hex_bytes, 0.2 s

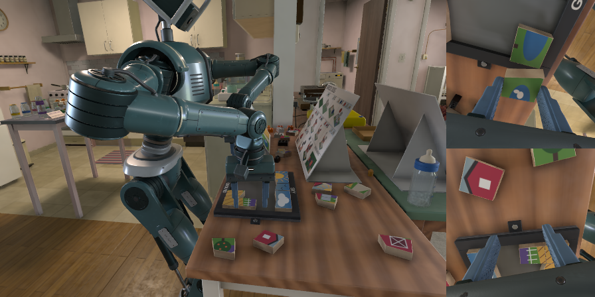R 52 335 573, 1 99 10, -100 0 7, 60. L 53 327 885, 4 96 26, -99 0 14, 48. Base. Camera 405, -2 32 95, 100 5 0

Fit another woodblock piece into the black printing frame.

A1295C7E78078837897429D380C79882C807857966800800800
